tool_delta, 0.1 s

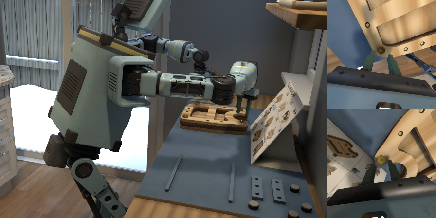R 406 515 1504, 0 100 0, -74 0 67, 36. L 213 515 1753, 0 100 0, -73 0 -68, 36. Base. Camera 638, 2 33 94, 100 -5 0

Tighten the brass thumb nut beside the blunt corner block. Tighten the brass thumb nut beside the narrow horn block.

R499500508500500499500 L500499507500500499500 B500500500
